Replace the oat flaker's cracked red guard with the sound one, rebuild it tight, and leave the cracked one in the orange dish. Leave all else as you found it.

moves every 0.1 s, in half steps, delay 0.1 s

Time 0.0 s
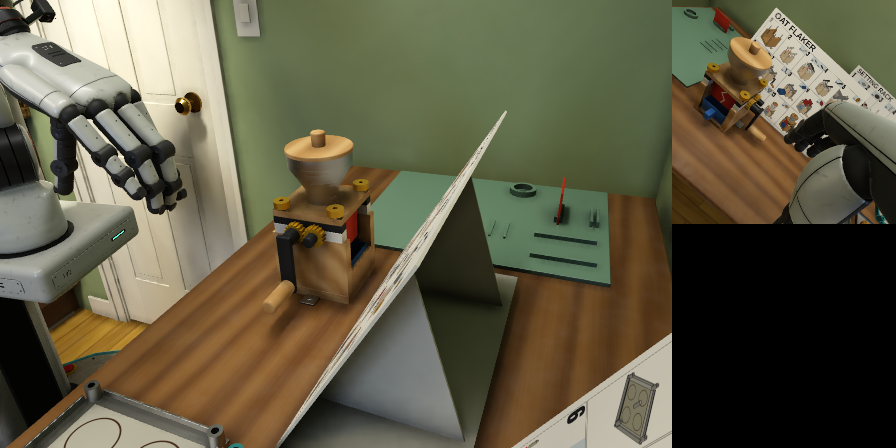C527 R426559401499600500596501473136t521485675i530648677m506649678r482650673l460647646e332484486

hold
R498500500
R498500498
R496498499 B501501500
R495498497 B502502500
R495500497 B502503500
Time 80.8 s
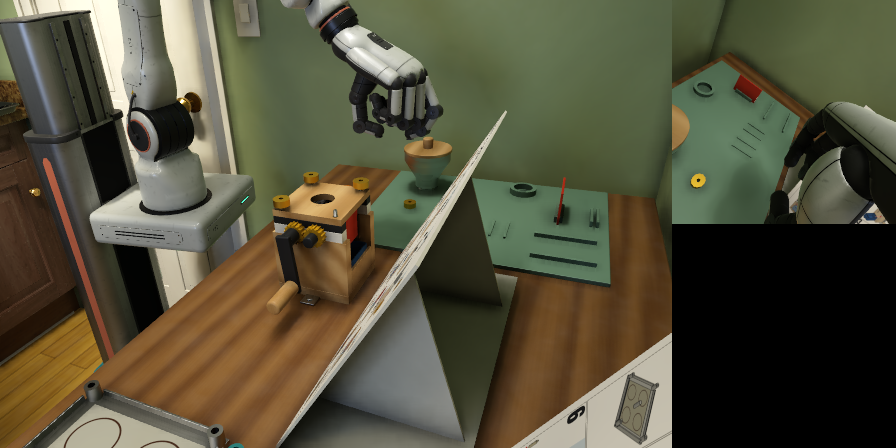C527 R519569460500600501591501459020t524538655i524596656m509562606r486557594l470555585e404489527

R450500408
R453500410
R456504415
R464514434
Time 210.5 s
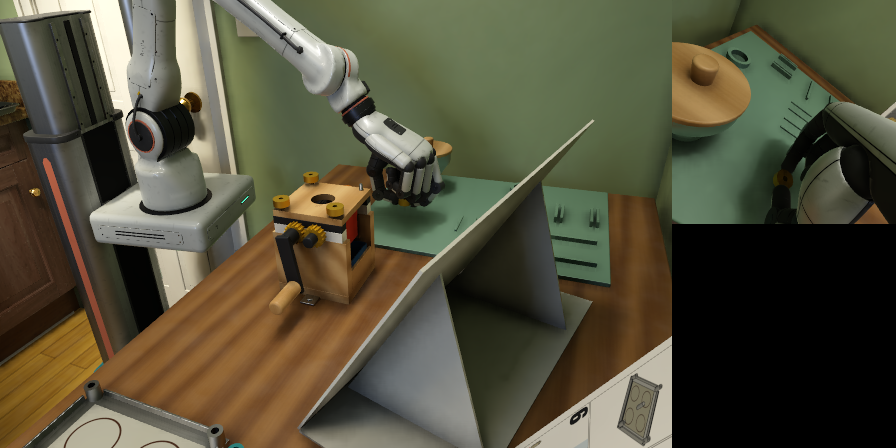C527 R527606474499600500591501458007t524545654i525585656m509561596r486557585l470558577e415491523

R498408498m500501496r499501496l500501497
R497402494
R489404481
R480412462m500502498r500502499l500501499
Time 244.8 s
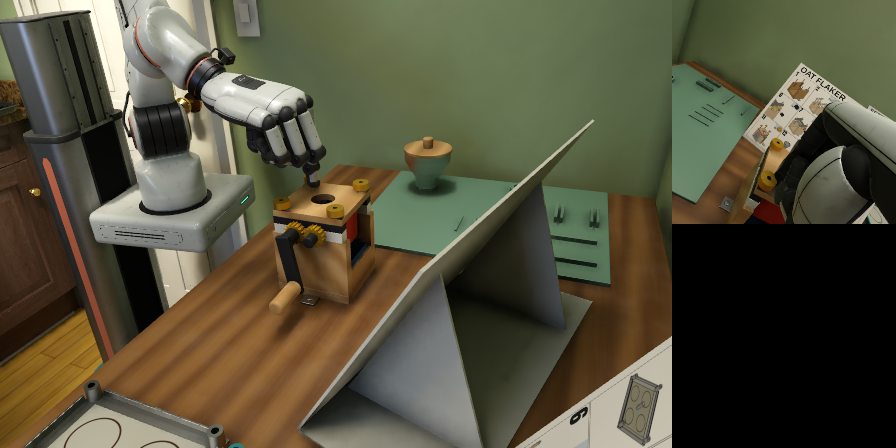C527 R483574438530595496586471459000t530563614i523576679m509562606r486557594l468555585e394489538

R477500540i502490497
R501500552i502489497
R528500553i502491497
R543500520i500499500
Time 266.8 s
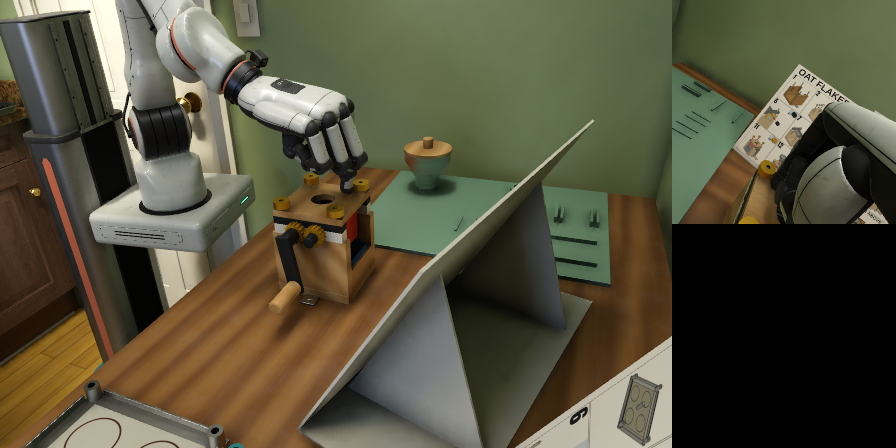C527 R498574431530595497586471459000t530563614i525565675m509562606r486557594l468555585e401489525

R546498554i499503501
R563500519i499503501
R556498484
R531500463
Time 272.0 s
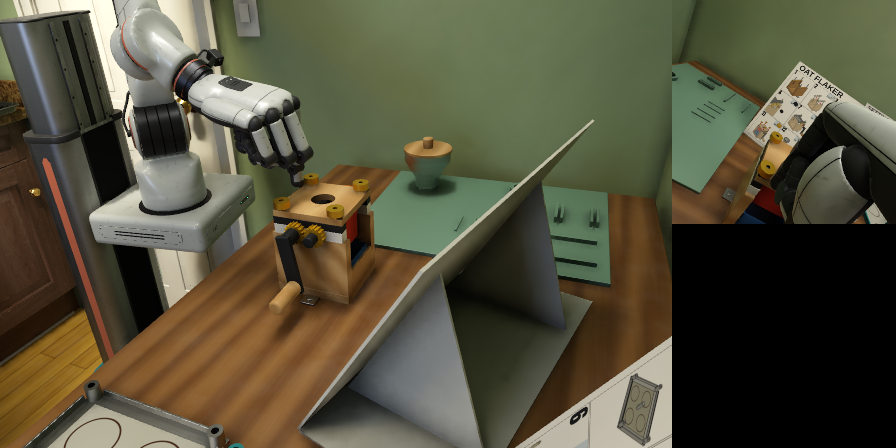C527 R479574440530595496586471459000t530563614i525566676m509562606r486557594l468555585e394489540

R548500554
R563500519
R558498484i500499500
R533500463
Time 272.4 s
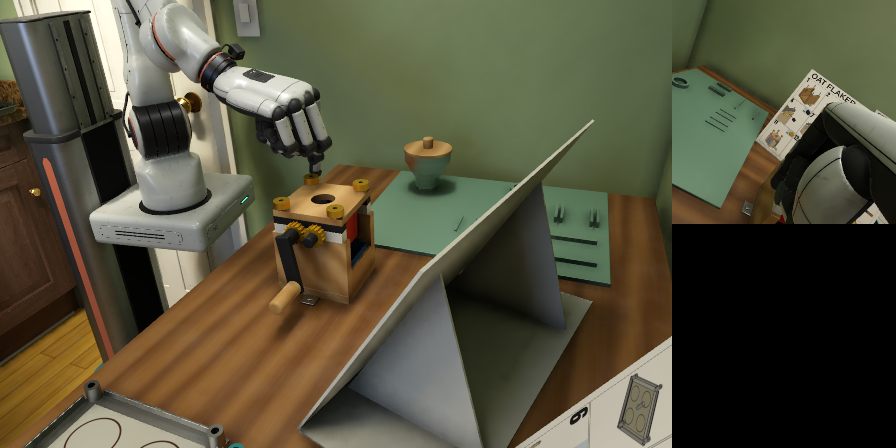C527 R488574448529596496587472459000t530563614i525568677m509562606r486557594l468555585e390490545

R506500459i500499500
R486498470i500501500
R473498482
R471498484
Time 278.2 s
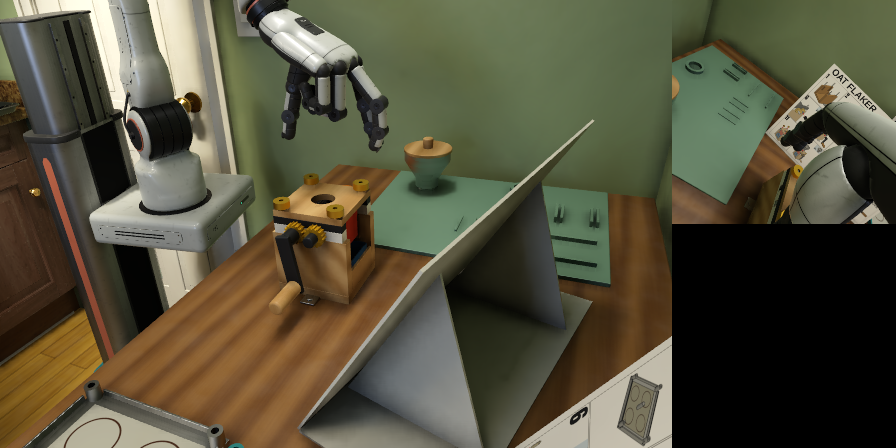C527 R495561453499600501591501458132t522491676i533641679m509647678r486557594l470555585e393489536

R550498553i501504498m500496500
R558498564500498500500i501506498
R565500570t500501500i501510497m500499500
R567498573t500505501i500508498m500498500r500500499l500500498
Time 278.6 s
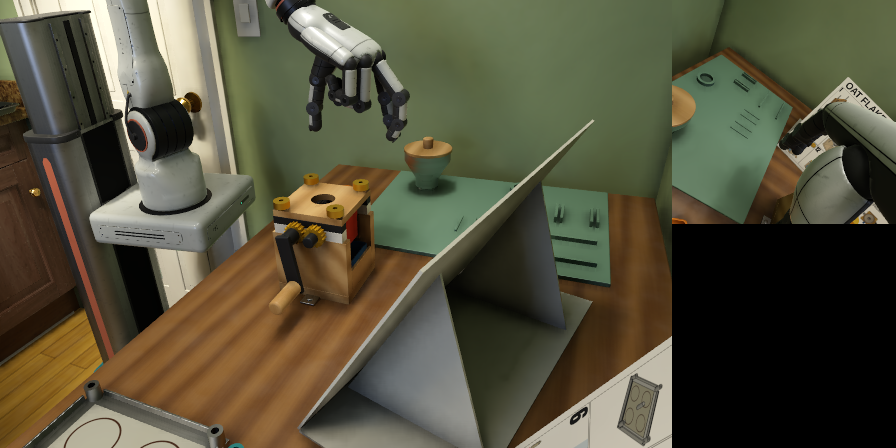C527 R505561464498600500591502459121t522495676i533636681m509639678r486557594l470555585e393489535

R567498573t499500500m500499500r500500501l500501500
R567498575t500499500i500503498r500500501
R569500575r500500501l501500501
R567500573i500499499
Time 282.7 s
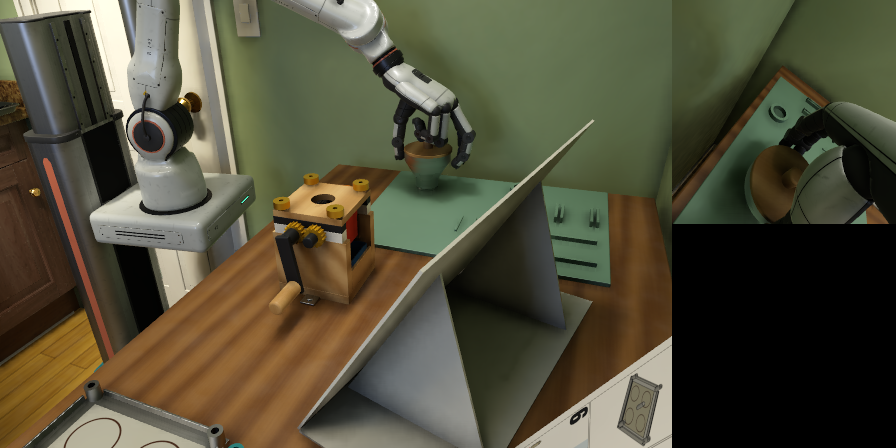C527 R543593506499600500591501459103t522505677i534632678m509627678r486557594l470555585e417491529

Rt500504500i500497500m500495500
Rt500499500i500497500m500495500
Ri500497500m500495500
Ri500497500m500495500
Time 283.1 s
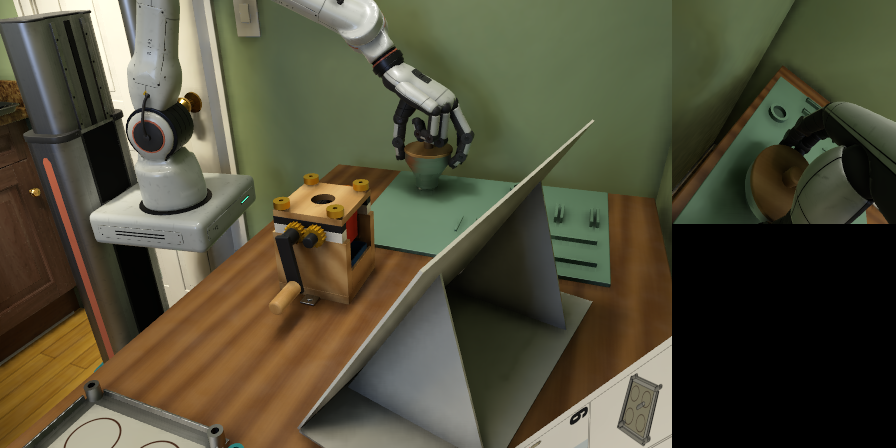C527 R543593506499600500591501459097t522506677i534628678m509621678r486557594l470555585e417491529

Ri500496500m500499500
Rm500501500
Ri500496500
Ri500496500
Ri500496500
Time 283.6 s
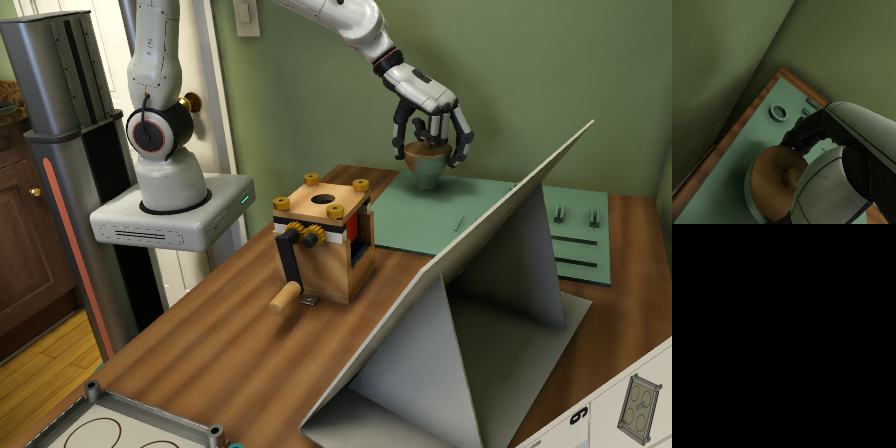C527 R543593506499600500591501459095t522505677i534622678m509621678r486557594l470555585e417491529

Ri500496500
Ri500496500
Rt500501500i500501500
Rt500507501i500498500m500497500r500500498l500500499
Rt500513500i499496499m500494499r500500496l501500496
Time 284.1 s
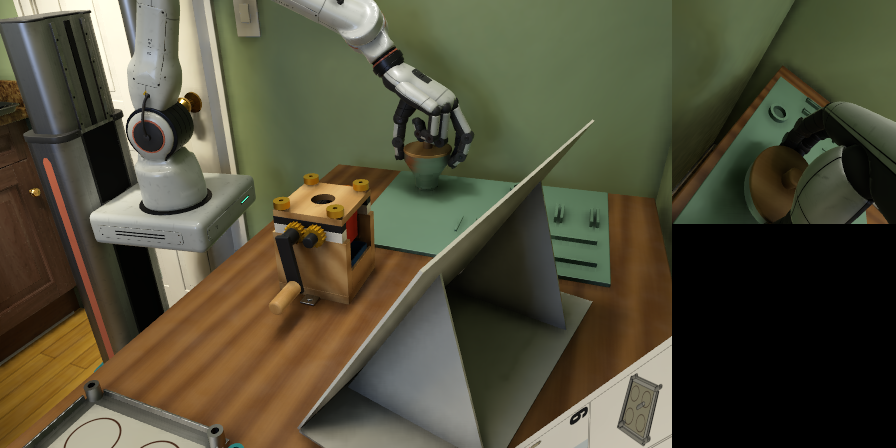C527 R543593506499600500591501459093t522505677i534619678m509621678r486557594l470555585e417491529

Rt500516500i499493500m500492499r500500496
Rr500500496l501501496
R498488500t500516500i500491500m500491499r500500496l501501496
R498474500r500500496
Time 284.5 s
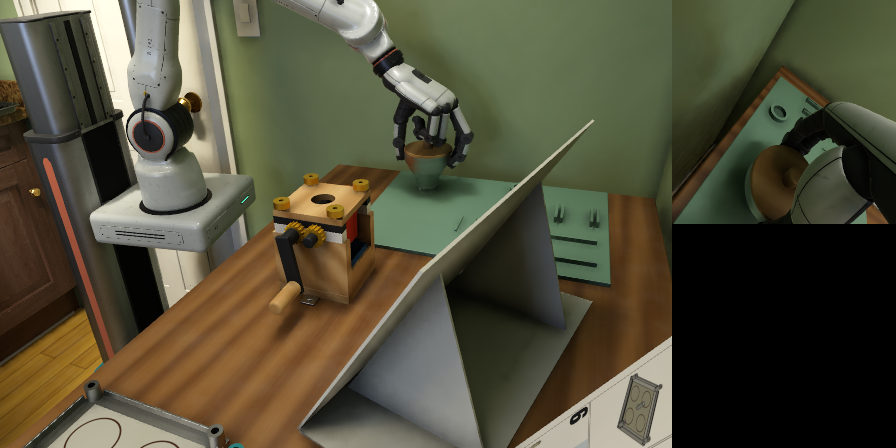C527 R543593506499600500591501459090t521508677i533619678m509619678r486557590l470556581e417491529

R500454500t501515500r500501496l500501497
R500438498m500492499r500501496l500501497
R498418498
R498408498r500501496l500501497
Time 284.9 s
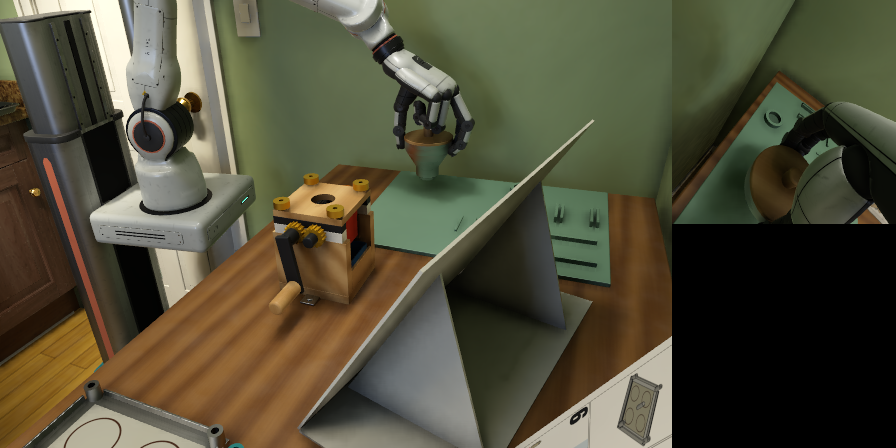C527 R543584506499600500591501459089t521508677i534618678m509619678r486557585l470557577e414490529

R495402497
R490400489
R479406469r499502498l500501498
R466418448502500500500
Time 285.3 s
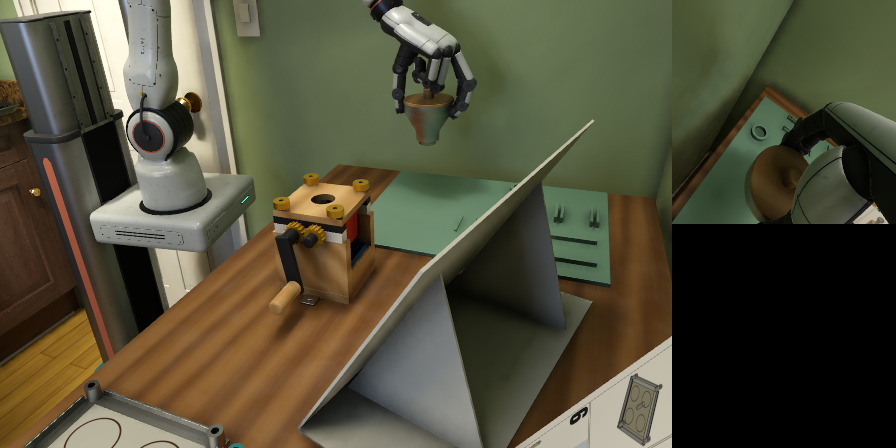C527 R543564505499600500591501459089t521508677i534618678m509619678r486558581l469558574e409490530

R456444430504500497500
R448464419504500497500r500502499
R443482413504500499500
R441492413504502499500
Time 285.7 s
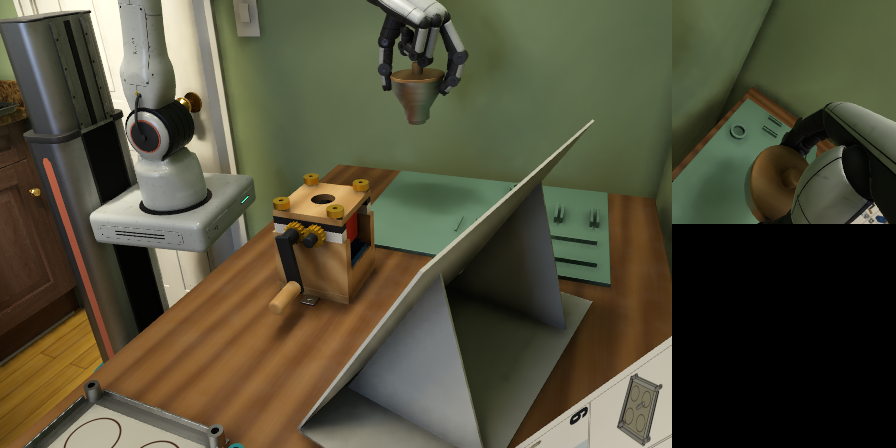C527 R534551491501600502591500459089t521508677i534618678m509619678r486560580l469559572e403489530

R441498411504502499500
R443498411
R443498411502500500500
R441498413504500499500
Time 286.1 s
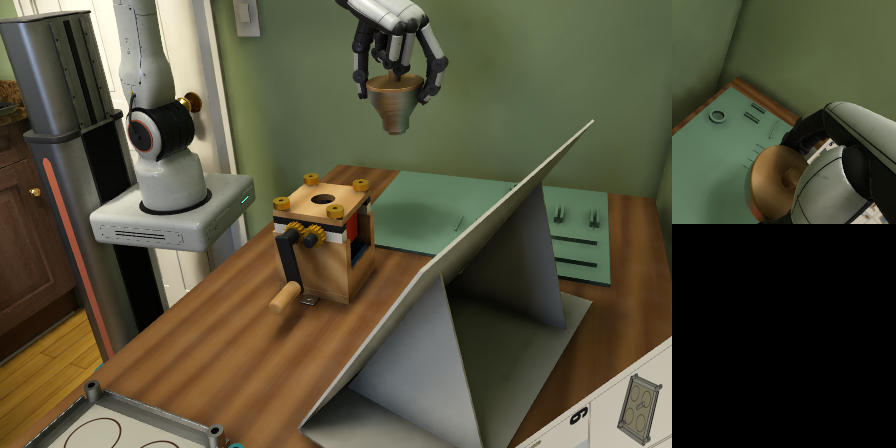C527 R522551472502600506591501459089t521508677i534618678m509619678r486561579l469559572e399489530

R441498413
R441498411502502500500
R443498413504502499500
R443498413504500499500
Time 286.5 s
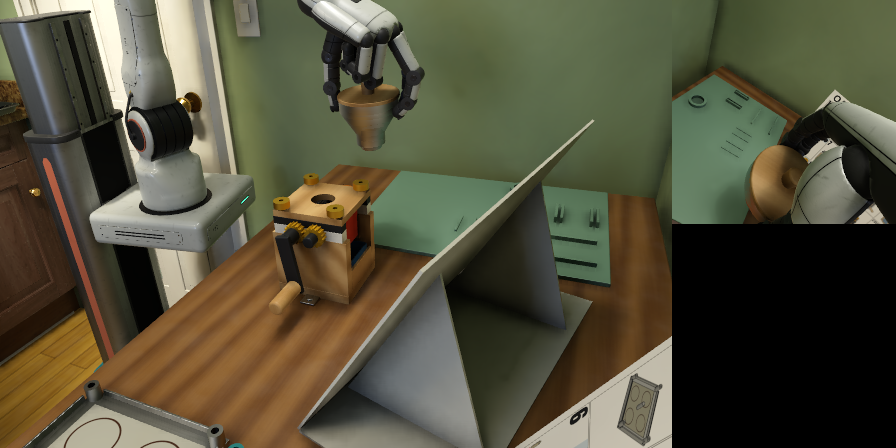C527 R509550453503600509591500459089t521508677i534618678m509619678r486561579l469559572e400489528

R443500415502500500500
R446500419502500500500
R451500428502500500500
R459502439
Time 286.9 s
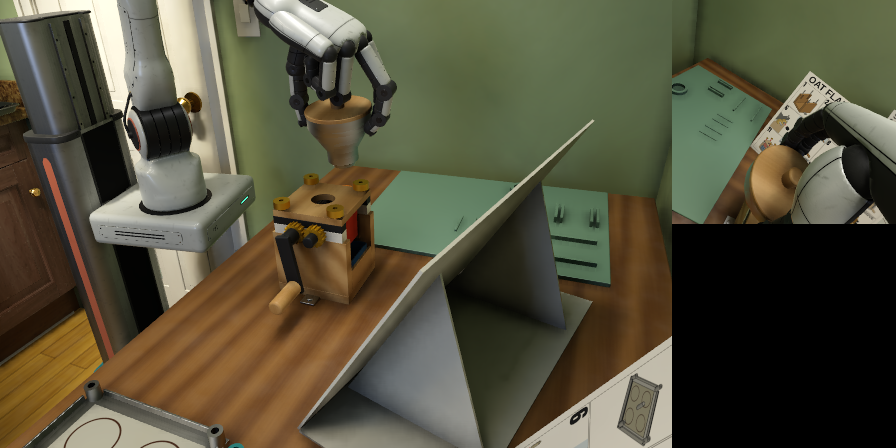C527 R497550435505599512591500459089t521508677i534618678m509619678r486561579l469559572e404490521

R470508460
R482514476502502500500
R492510489
hold
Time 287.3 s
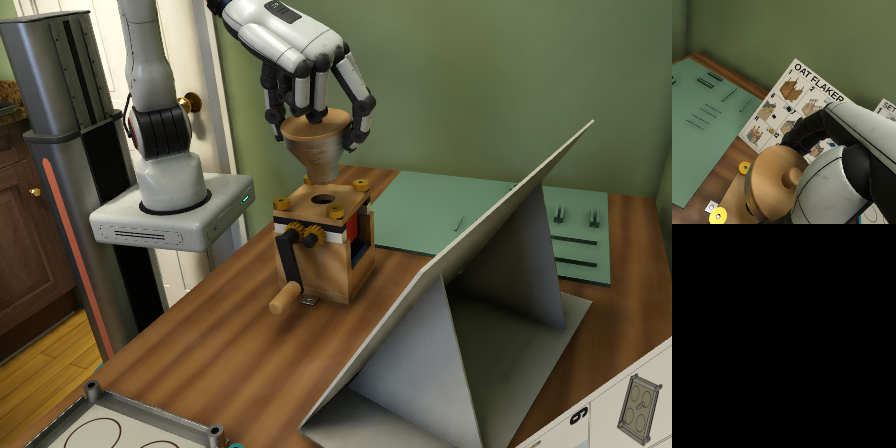C527 R491553425506599513591500459089t521508677i534618678m509619678r486561579l469559572e406491516

R498496502498500502500
hold
hold
hold
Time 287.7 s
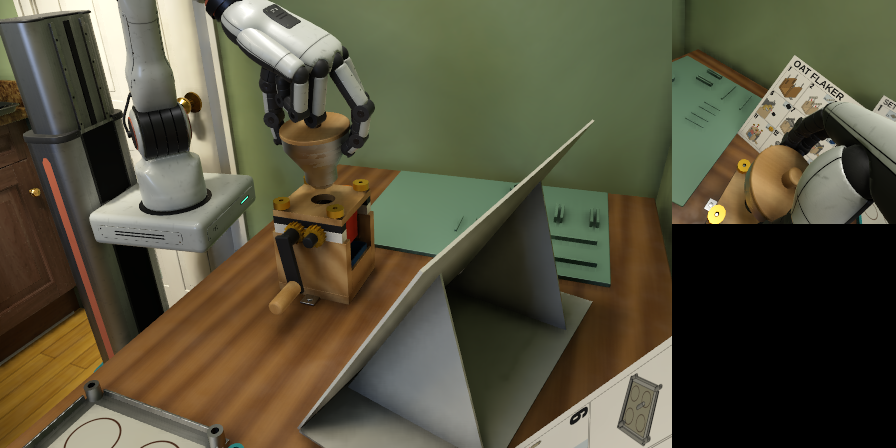C527 R490553425505599513591501459089t521508677i534618678m509619678r486561579l469559572e406491515

hold
Rt502516500
R501496504
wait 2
R498498502
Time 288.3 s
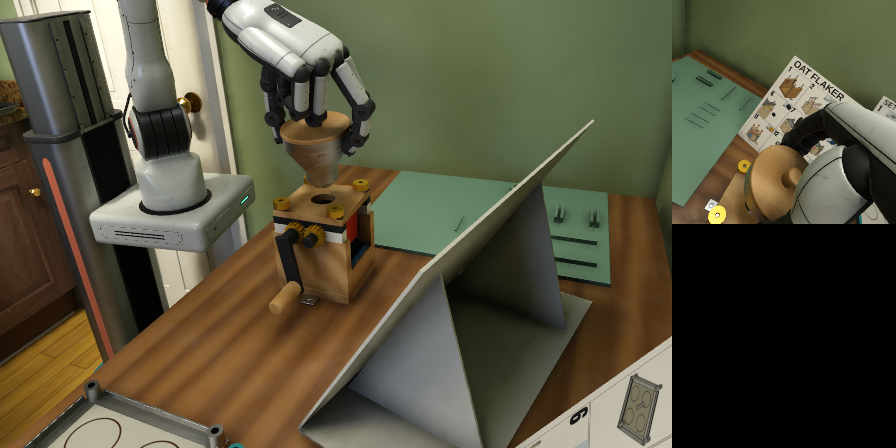C527 R490553425505599513591501459089t522508677i534618678m509619678r486561579l469559572e406491516

hold
R498504500
R498518500
R500524500
R500518502
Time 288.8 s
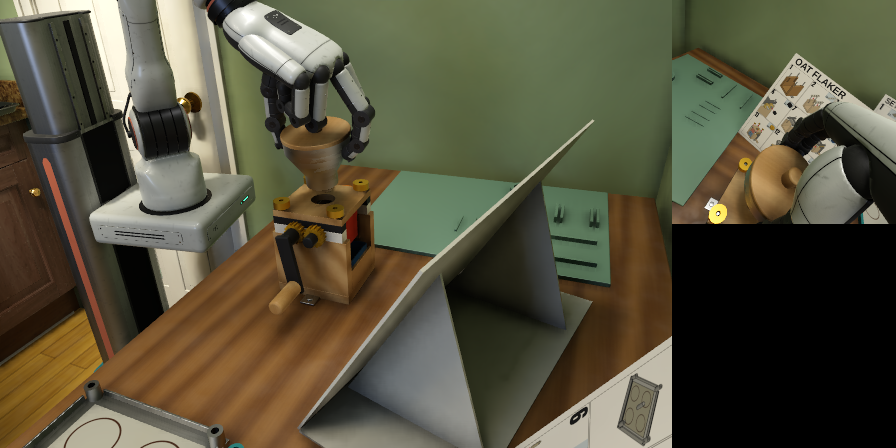C527 R490556425505599514591501459089t522508677i534618678m509619678r486561579l469559572e406491516

R498510502
R498508502
R498504498
R497500496
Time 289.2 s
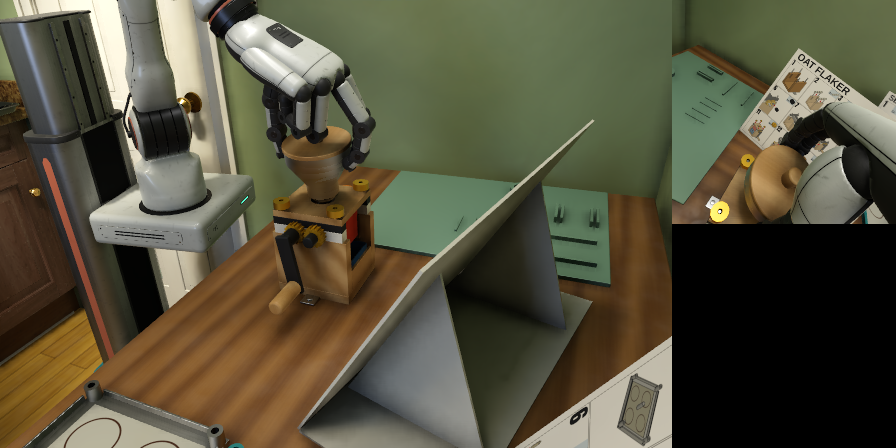C527 R490559425505599513591501459089t522508677i534618678m509619678r486561579l469559572e406491516

R495498493
R495498493
R495498497496500501500
R501498506492500503500
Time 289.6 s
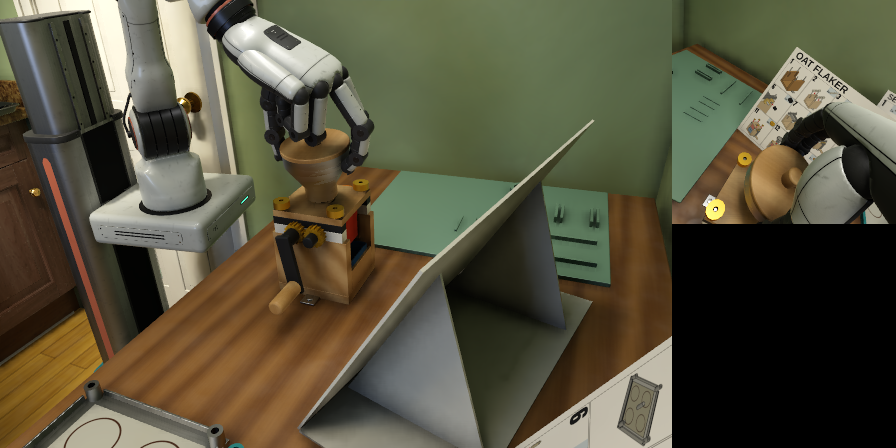C527 R490559423505599513591501459089t522508677i534618678m509619678r486561579l469559572e406491515

R504498512488500504500t500516500
R504498514487500506500
R504498514487500506500
R504498512488498504500
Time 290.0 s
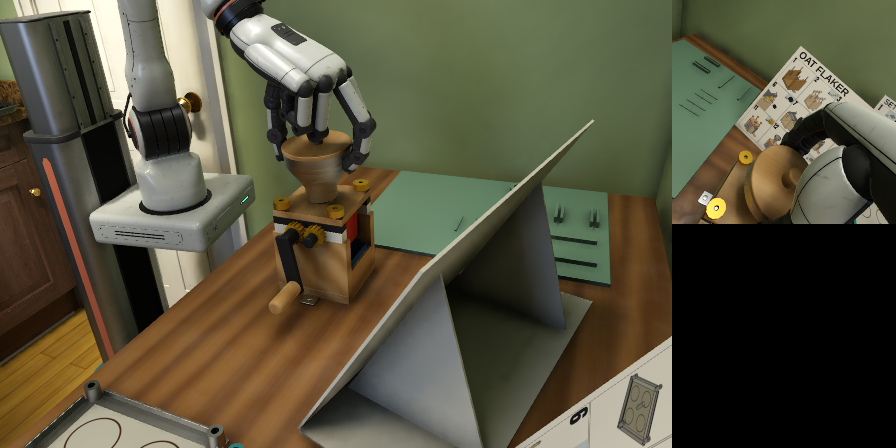C527 R490560425501600505591501459089t522508677i534618678m509619678r486561579l469559572e405490518

R503500510492498503500
R501502506
R501500504
hold
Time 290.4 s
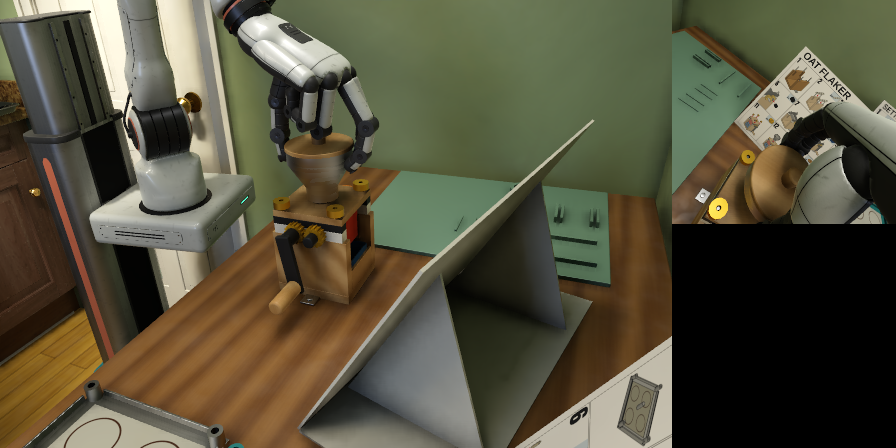C527 R491560426499600500591501459089t522508677i534618678m509619678r486561579l469559572e404490521

R498498502
hold
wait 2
R500500502
R500502500
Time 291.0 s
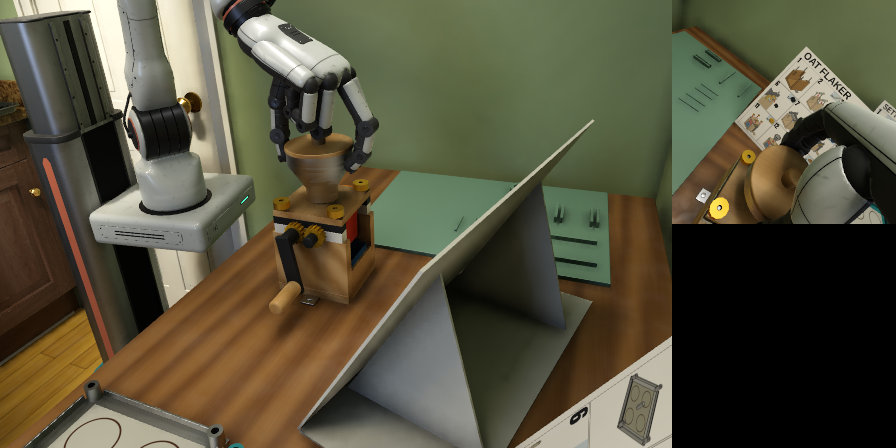C527 R491560426499600500591501459089t522508677i534618678m509619678r486561579l469559572e404490521

R498504500
hold
R498500502
hold
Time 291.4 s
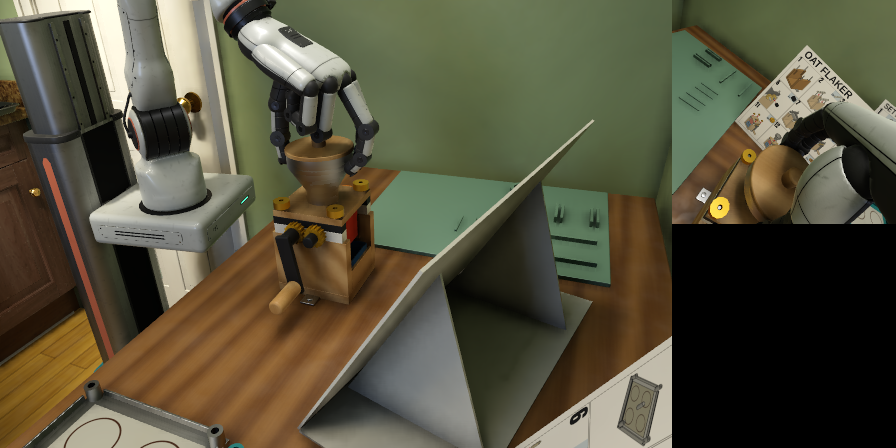C527 R491561426499600500591501459089t522508677i534618678m509619678r486561579l469559572e404490521

Rt499516500
hold
Rt500512500i499494500m500494499
Rt500504500i500498500m500498500
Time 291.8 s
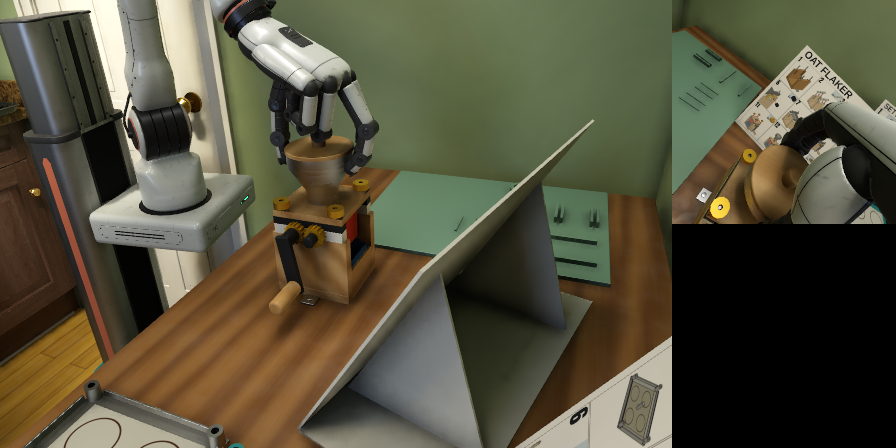C527 R491561426499600500591501459089t521508677i534618678m509619678r486561579l469559572e404490521

Rt501499500i500501500m500501500
Rt501499500i500501500m500501500
Rt500498500i500502500m500502500
Rt500498500i500502500m500502500
Rt500494500i500508500m500507500r500499502l500499502
Rt500489500i500514500m500514500
Rt500488500i499515500m500515500r500497508l501497507
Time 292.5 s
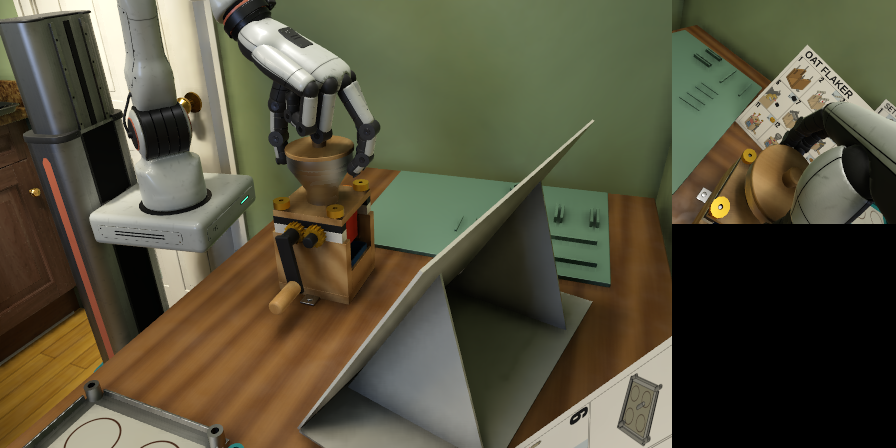C527 R491561426499600500591501459101t522502677i534625678m509625678r486560580l469559573e404490521

Rt500493500r500498505l501498505
Rt500499500r500496506l501498508
Rr500499507
R500496500l501499505
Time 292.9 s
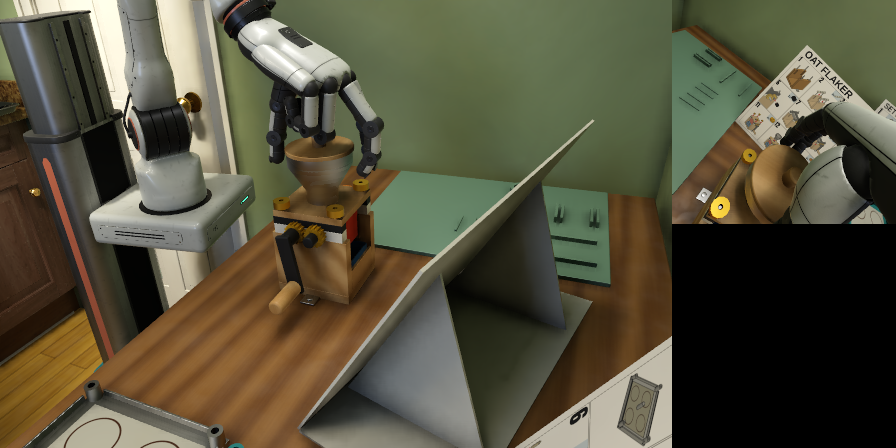C527 R491561426499600500591501459123t522494677i533638678m509638678r486557588l469556581e404490521

R500478500r500501505
R498458502
R499442504l500500501
R503438508
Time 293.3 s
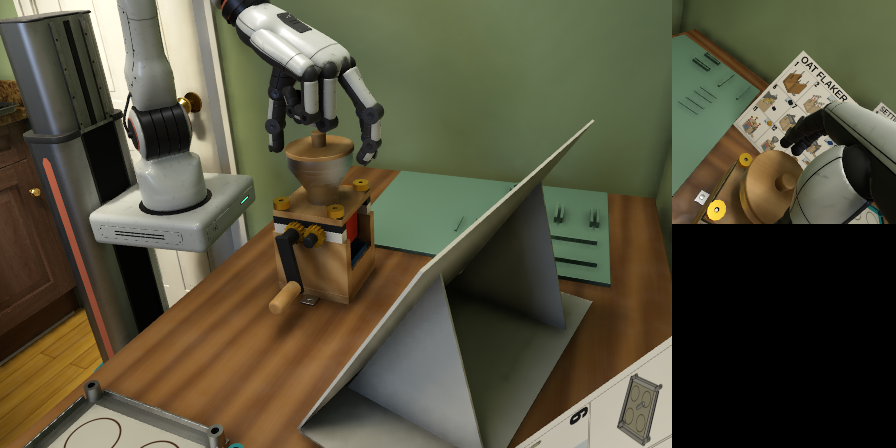C527 R491555426499600500591501459122t522494677i533638678m509638678r486557594l470555584e404490521

R520444523495502505500
R537456545489504510500
R552478567484504512500
R562500580478504513500
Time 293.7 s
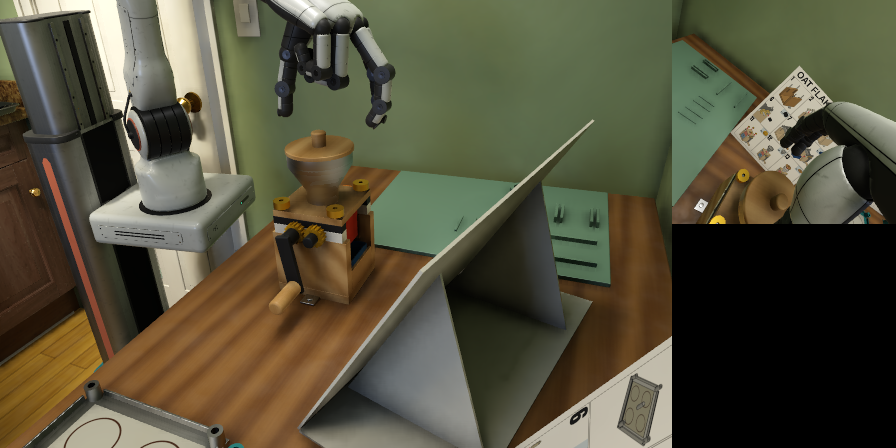C527 R496545432495600495590502457122t522494677i533638678m509638678r486557594l469555585e403489524

R570518583476504516500
R574524578476504516500
R578534566476504516500
R582544551474504518500
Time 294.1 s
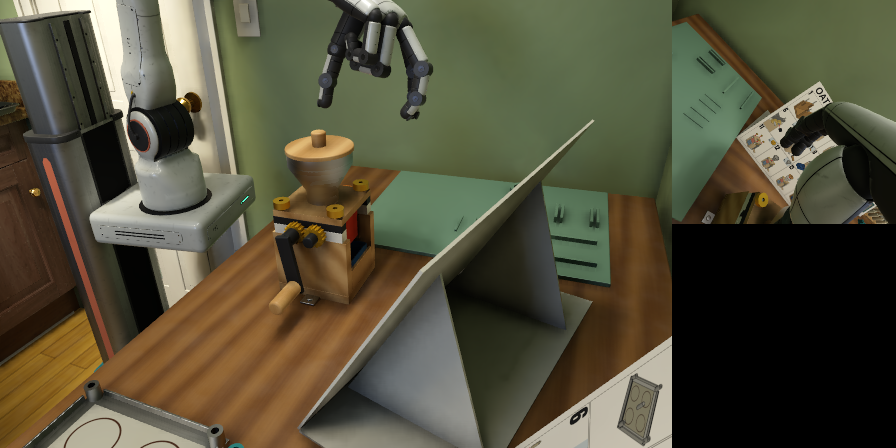C527 R511549448482596478588505453122t522494677i533638678m509638678r486557594l469555585e403489528

R586552534472504518500
R585558518470504518500
R581562504470504518500
R580566495472506518500
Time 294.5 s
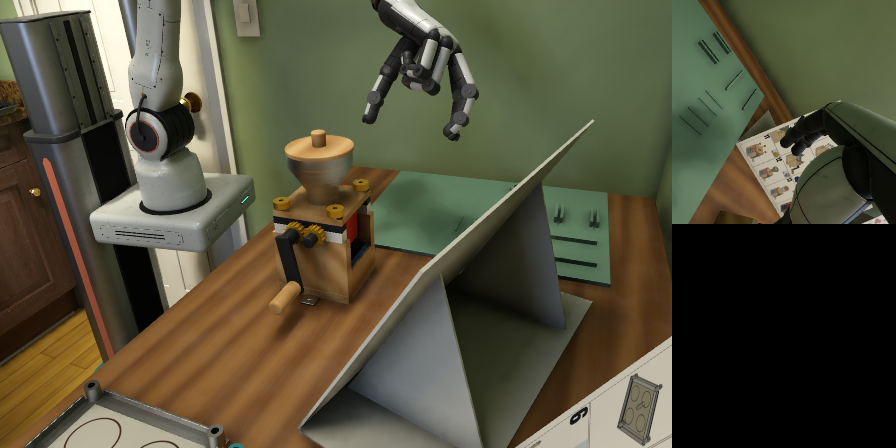C527 R529560453467585459585507447122t522494677i533638678m509638678r486557594l469555585e419492524

R579568489472506518500
R579568487470504518500
R577568485472504518500
R570568482474504516500
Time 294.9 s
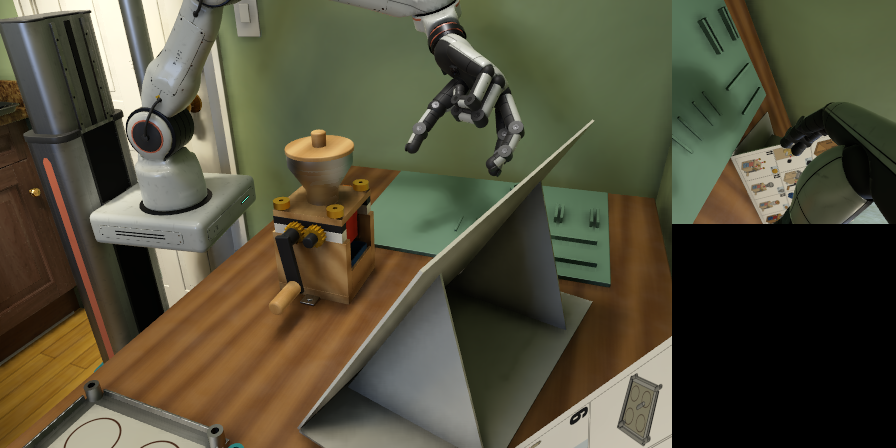C527 R546573450454570445581508442122t522494677i533638678m509638678r486557594l469555585e444503522

R553568474480502513500
R536564467485500510500
R518554459491500505500
R506548459
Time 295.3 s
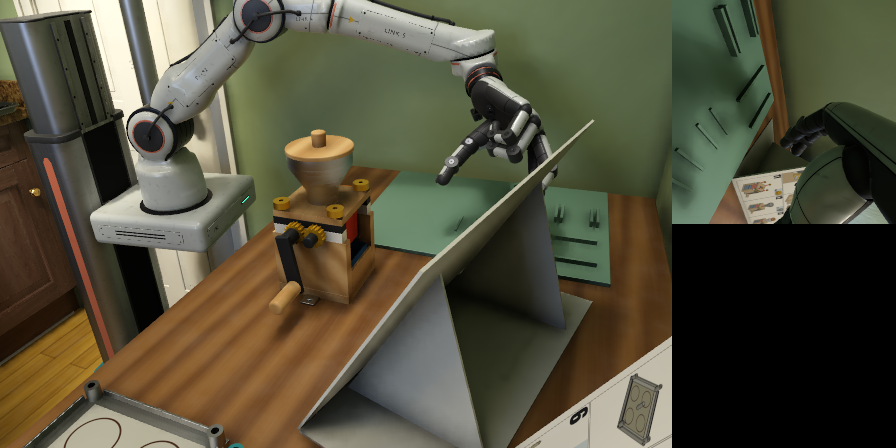C527 R558587445446557438578507438122t522494677i533638678m509638678r486557594l469555585e464520520

R499538464
R498526474
R498512486
hold
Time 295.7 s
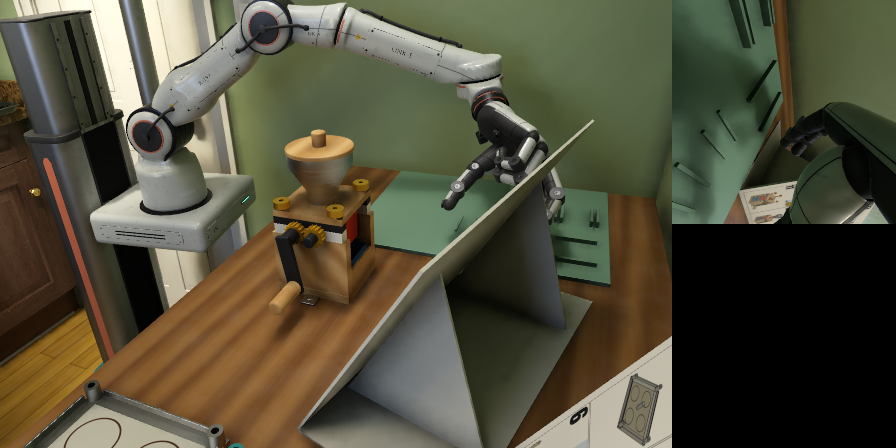C527 R558594438446556437578507438122t522494677i533638678m509638678r486557594l469555585e467525517

hold
hold
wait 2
R495498497
hold
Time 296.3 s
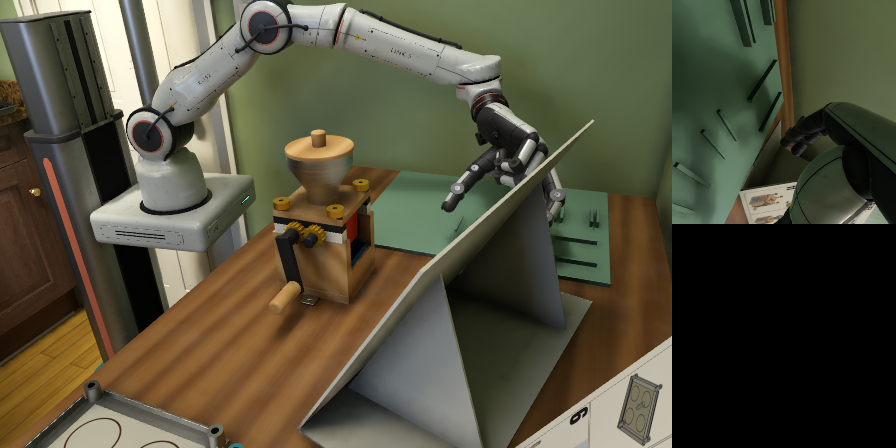C527 R558595438446556437579507439122t522494677i533638678m509638678r486557594l469555585e467525517

hold
hold
R488498488
R476498475
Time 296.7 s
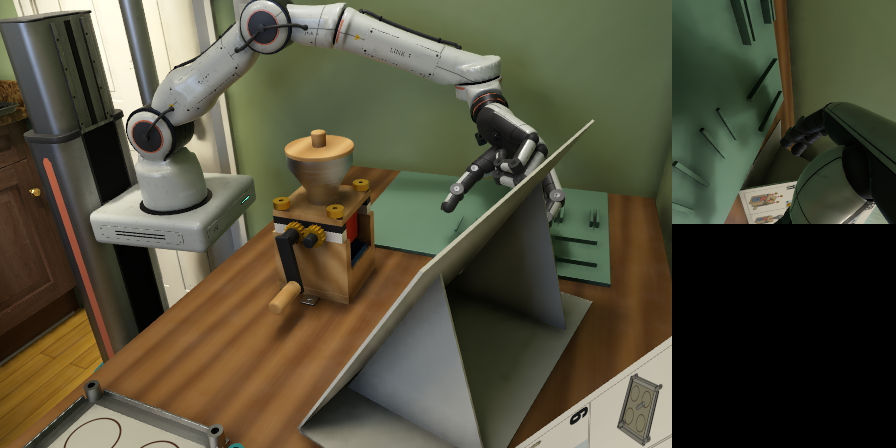C527 R558595438446556437579507439122t522494677i533638678m509638678r486557594l469555585e467525517

R471498468
R471498468
R469498466
R469498468
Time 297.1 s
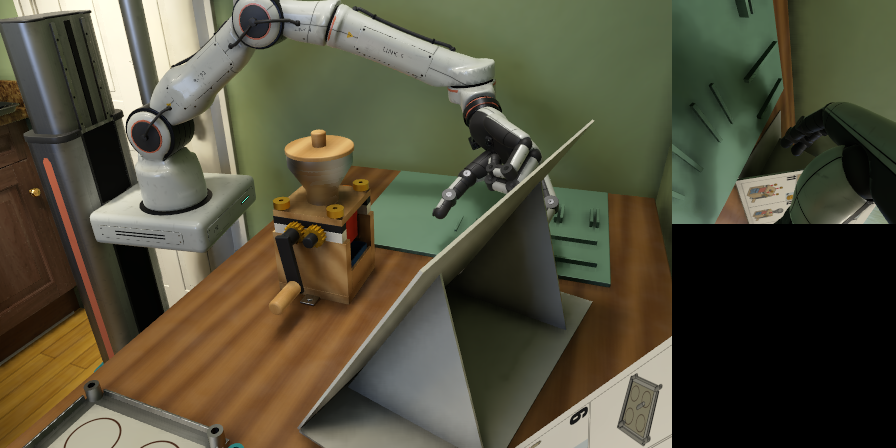C527 R553595432446556437579507439122t522494677i533638678m509638678r486557594l469555585e464522515

R471498478
R472498490
R476498501
R479498507
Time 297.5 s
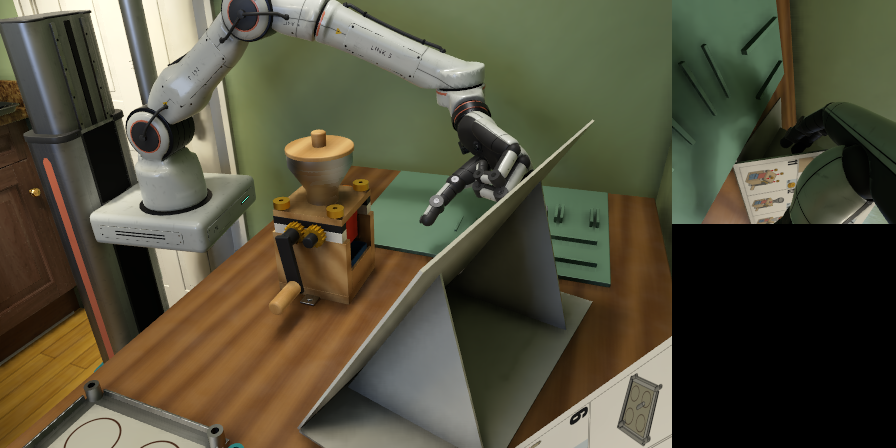C527 R547595427446556437579507439122t522494677i533638678m509638678r486557594l469555585e460518513

R477498511
R476498514
R475498512
R475498512500500500500
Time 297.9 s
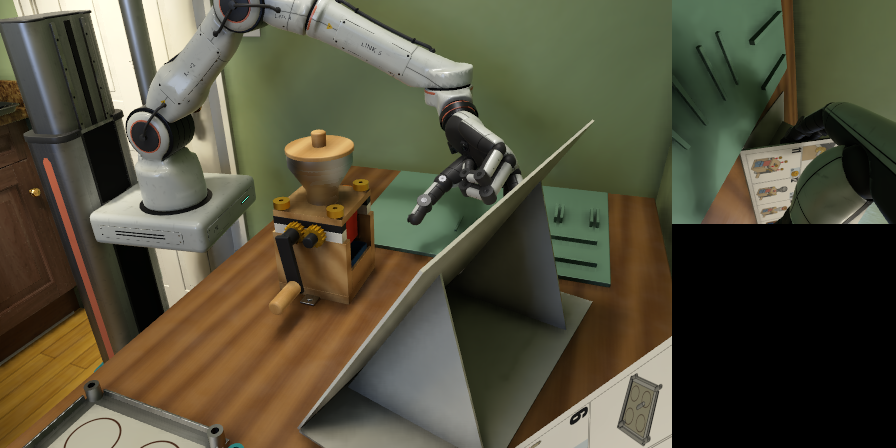C527 R542595429447556437579506439122t522494677i533638678m509638678r486557594l469555585e456514514

R473498512
R473498512
R473498512
R473498512
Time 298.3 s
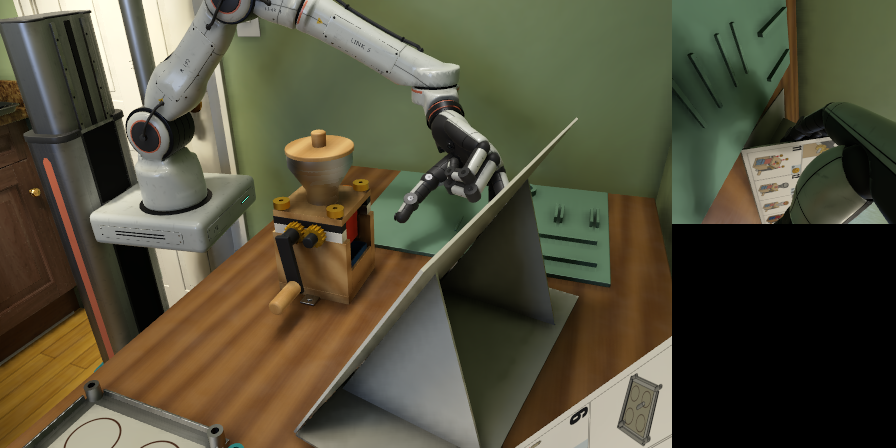C527 R537595431447556437579506439123t522494677i533638678m509638678r486557594l469555585e452510516

R471498512m499500500
R471498512
R473498512
R473498512
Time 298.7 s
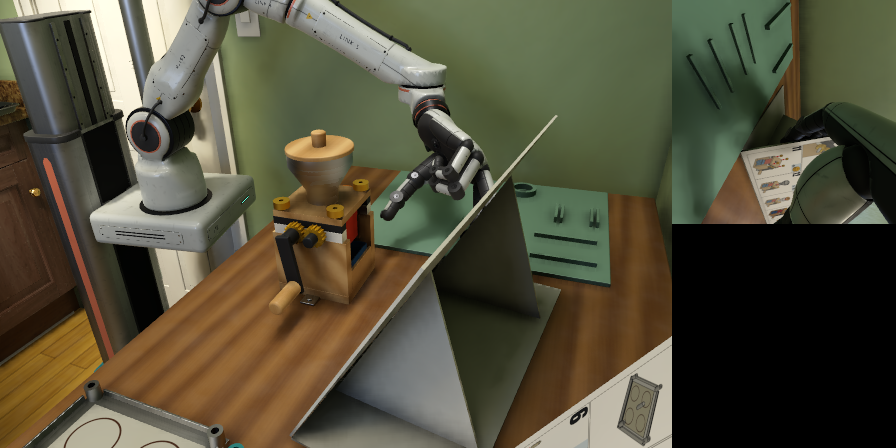C527 R531595434447556436579506439123t522494677i533638678m509639678r486557594l469555585e448506517

R473498512
R475498512
R477498511
R477498509m500499500
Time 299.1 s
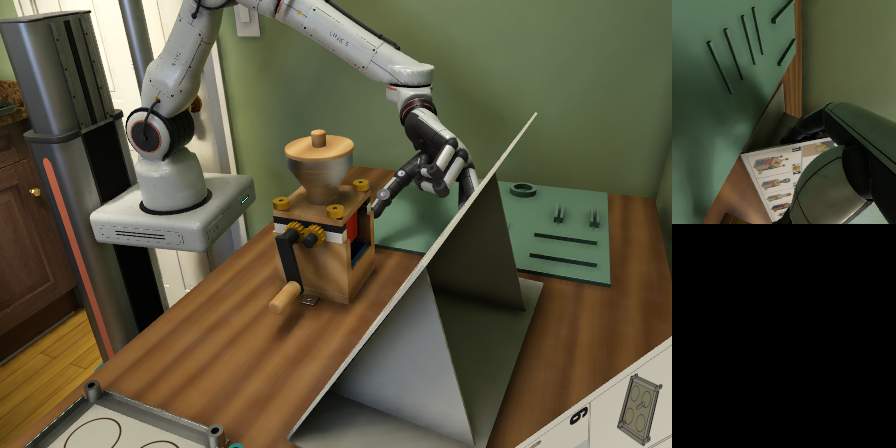C527 R526595437447556437579506439123t522494677i533638678m509639678r486557594l469555585e444503519

R477498509
R481498509m500498500
R489498506
R494498501
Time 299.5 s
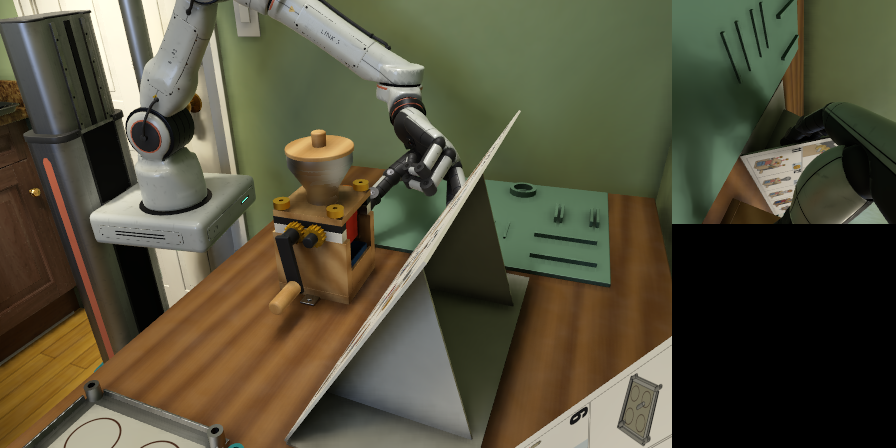C527 R522595439447556437579506439123t522494677i533638678m509639678r486557594l469555585e441501520

hold
hold
R510498501m501499500
R521498503
R527494518m501500500
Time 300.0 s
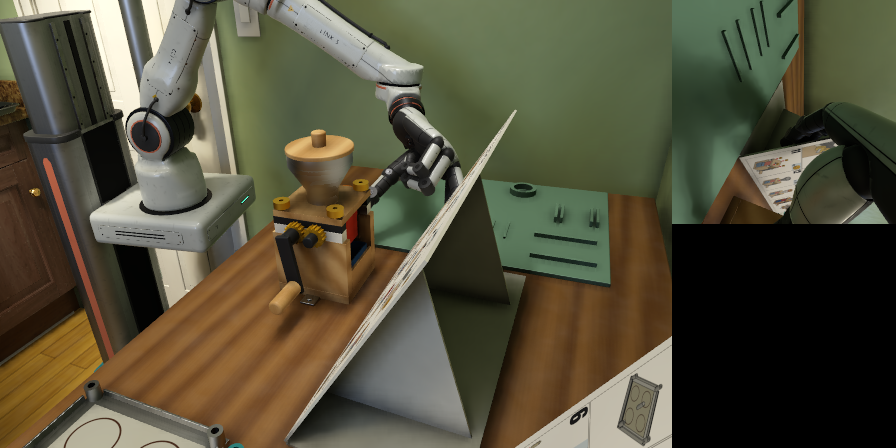C527 R522594439447556437579506439122t522494677i533638678m509638678r486557594l469555585e441501520

R525486535m500501500
R527482549
R524480555
R521472560504500497500
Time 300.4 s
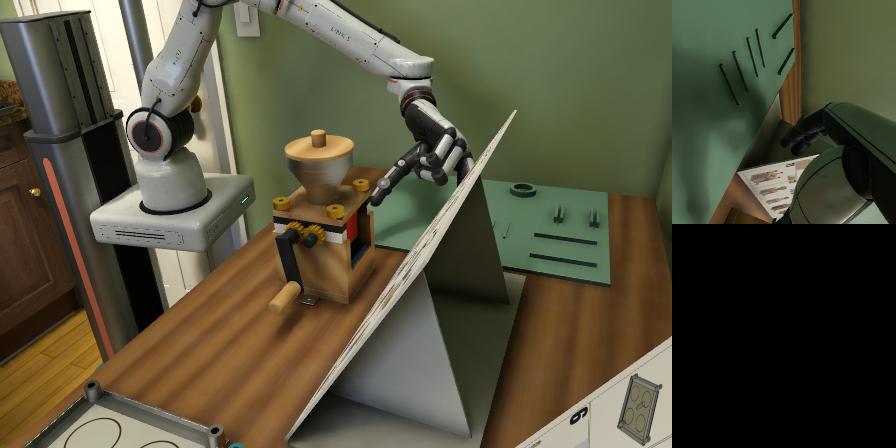C527 R528592446447556437579506439122t522494677i533638678m509638678r486557594l469555585e444503522

R511462561509498495500
R491448552518496487500
R474438542526496482500
R462432534529494480500
